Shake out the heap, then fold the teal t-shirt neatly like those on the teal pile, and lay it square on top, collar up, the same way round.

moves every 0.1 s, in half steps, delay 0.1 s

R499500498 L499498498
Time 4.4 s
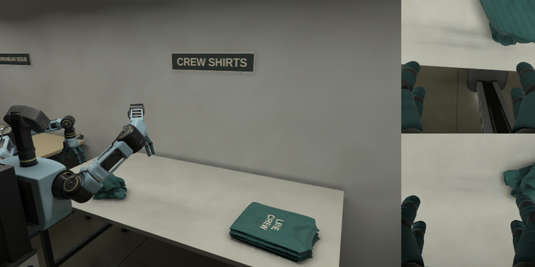C517 R419631607500600500408500540112t519434631i519566631m481566631r481434631e427589532 L316652634500600500592500460112t519566631i519434631m481434631r481566631e245609609

R502500490
R508504480502504499500
R519508462502508499500
R529514446502510499500
R541518429503512496500
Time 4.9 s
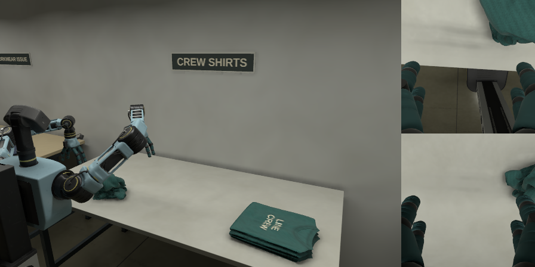C517 R420631604500600501409500542112t519434631i519566631m481566631r481434631e429590529 L316652634500600500592500460112t519566631i519434631m481434631r481566631e245609609

R549524417503516496500
R551524409503518496500
R552526406503518496500
R552526406503518496500
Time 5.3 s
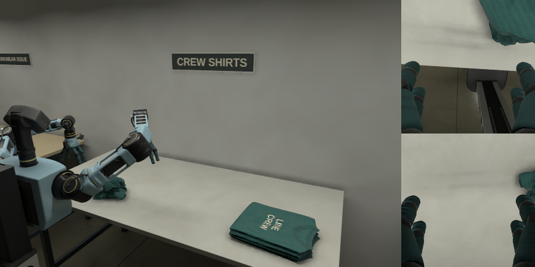C517 R428635591502600503413501550112t519434631i519566631m481566631r481434631e437593515 L316652634500600500592500460112t519566631i519434631m481434631r481566631e245609609

R552526406501518497500 L499500498
R551526407501518497500
R551526409500518496500
R553526408500518496500
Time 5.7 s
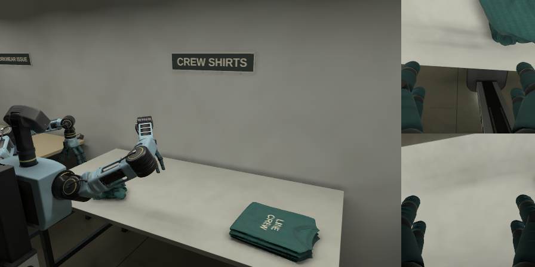C517 R437640576505600505419501559112t519434631i519566631m481566631r481434631e443602499 L317652634500600500592500460112t519566631i519434631m481434631r481566631e245609609

R552526406502518495500
R552526406503518496500
R552526406502518495500
R552526406500518496500
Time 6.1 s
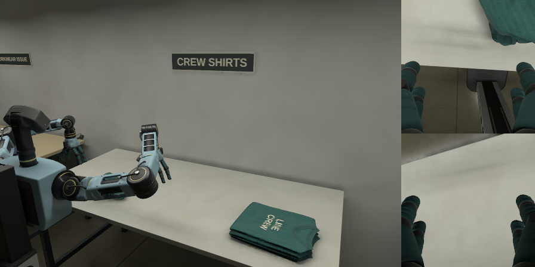C517 R447645560508599507426501567112t519434631i519566631m481566631r481434631e445617485 L317652634500600500592500460112t519566631i519434631m481434631r481566631e245609609

R552528406500520496500e482580444
R552528406500520496500e473562440
R554526405500520496500e466544434
R553524403500520496500e462536434
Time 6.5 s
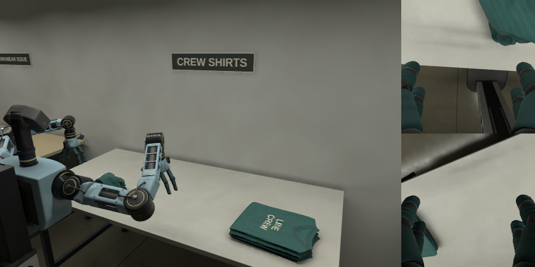C517 R456650544510599508433501575112t519434631i519566631m481566631r481434631e442633474 L317652634500600500592500460112t519566631i519434631m481434631r481566631e245609609

R551524404500518496500e458528436
R550524409500518496500e458516440
R545522418500516496500e457508443
R539516433500514496500e464496453
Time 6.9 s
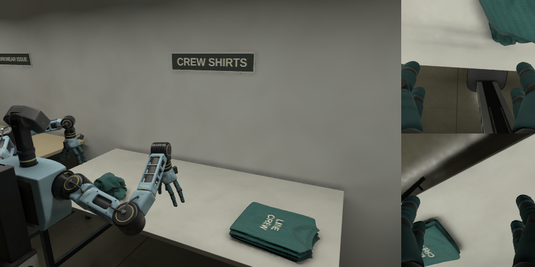C517 R466654528513599508442501581112t519434631i519566631m481566631r481434631e435639462 L317652634500600500592500460112t519566631i519434631m481434631r481566631e245609609

R528512447500510496500e472486465
R517508465e479488475
R507502483499504498500
hold
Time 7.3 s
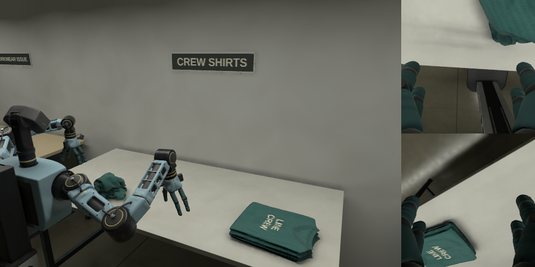C517 R472657519515599508447501585112t519434631i519566631m481566631r481434631e429638455 L317652634500600500592500460112t519566631i519434631m481434631r481566631e245609609

hold
hold
hold
hold
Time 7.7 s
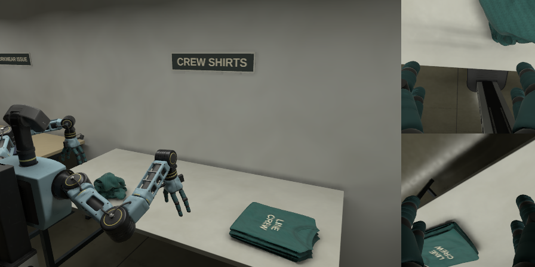C517 R472657518515599507448502586112t519434631i519566631m481566631r481434631e429637455 L317652634500600500592500460112t519566631i519434631m481434631r481566631e245609609

hold
R495496498
hold
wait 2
B501500500
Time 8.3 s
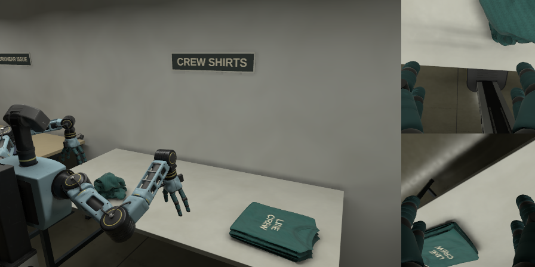C517 R472657518515599507448502586112t519434631i519566631m481566631r481434631e429637455 L317652634500600500592500460112t519566631i519434631m481434631r481566631e245609609

B507500500
B518500500
B531500500
R502502508500500500500 B541500500
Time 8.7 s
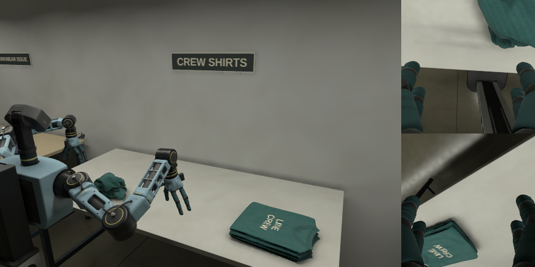C517 R473657521516598508448501586112t519434631i519566631m481566631r481434631e430637458 L318651637500600500592500460112t519566631i519434631m481434631r481566631e246609612

B549500500
B554500500
B556500500
B554500500
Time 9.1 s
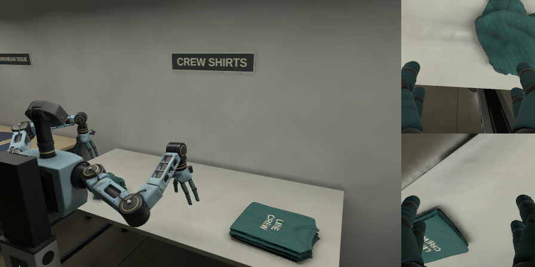C517 R482657542515599508448501586112t519434631i519566631m481566631r481434631e438637476 L327652658500600500592500460112t519566631i519434631m481434631r481566631e254609630

B550500500
B543500500
B533500500
B521500500
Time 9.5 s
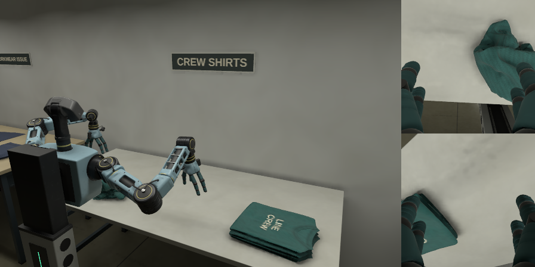C517 R491657561515599508448502586112t519434631i519566631m481566631r481434631e446637495 L335652676500600500592500460112t519566631i519434631m481434631r481566631e263609650

B509500500
hold
hold
hold
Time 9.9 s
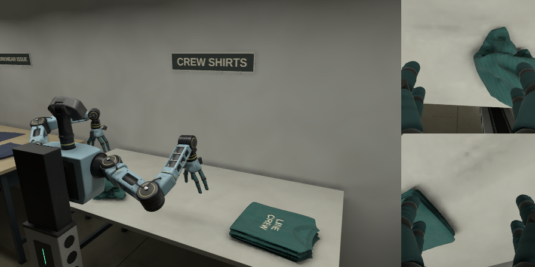C517 R492657563516598508448501586112t519434631i519566631m481566631r481434631e448638500 L336651679500600500592500460112t519566631i519434631m481434631r481566631e265609655

hold
hold
hold
hold
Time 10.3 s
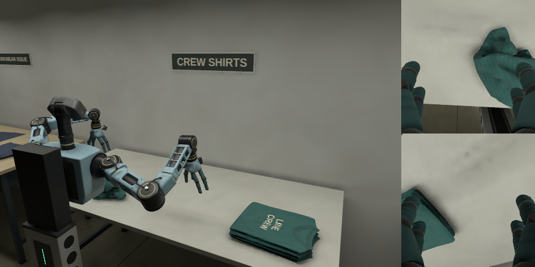C517 R492657564515599508448501586112t519434631i519566631m481566631r481434631e449637500 L337652679500600500592500460112t519566631i519434631m481434631r481566631e265609655

L505506497t500498500i500501500m500501500r500499500
L517514498t500494502i500509503m500509503r500491503
L535526499t500496500i500505500m500505500r500495500
L548534499t500490500i500510500m500510500r500490500
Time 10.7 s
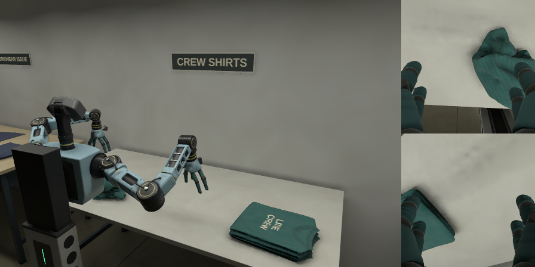C517 R492657563515598508448501586112t519434631i519566631m481566631r481434631e449637500 L339653679500600500592500460109t519563632i519438632m481438632r481563632e266609655

L561542497t500491499i500508499m500508499r500492499
L569548496t500490499i500509499m500509499r500491499
L574552497t500490499i500510499m500510499r500490499
L574554497t500489499i500510499m500510499r500490499
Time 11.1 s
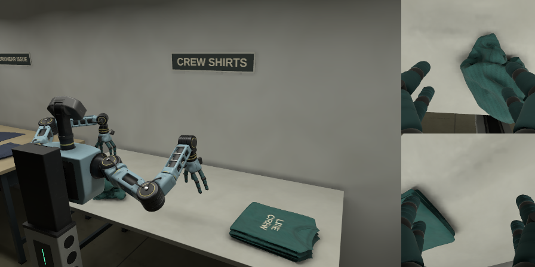C517 R492657563515598508448501586112t519434631i519566631m481566631r481434631e449637500 L350661679499600499592501460088t519551631i519448632m481448632r481552632e275610659

L570550497t500490500i500511500m500511500r500489500
L563544496t500494500i500511500m500511500r500489500
L547534497t500494500i500505500m500505500r500495500
L534524497t500496500i500505500m500505500r500495500
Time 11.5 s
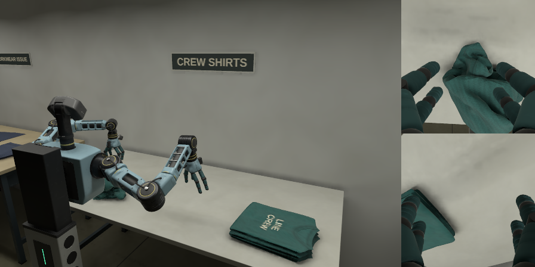C517 R492657563515598508448501586112t519434631i519566631m481566631r481434631e449637500 L362669679499600499592501460065t519541631i519460631m481460631r481540631e286613661

L517514498t500492500i500509499m500509499r500490499
L506506499t500499500i500501500m500501500r500499500
Li500501500m500501500r500499500
Li500498500m500498500r500503500
